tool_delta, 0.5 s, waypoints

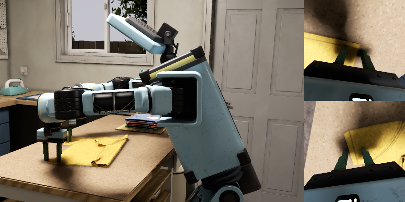R -424 438 1507, 1 100 0, 91 -1 42, 42. L -396 437 1229, -1 100 1, -99 -1 13, 42. Base. Camera 1291, 0 15 99, 100 -3 0

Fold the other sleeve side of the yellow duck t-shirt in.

R500505503501500500492 L500496502500500499492 B500500500
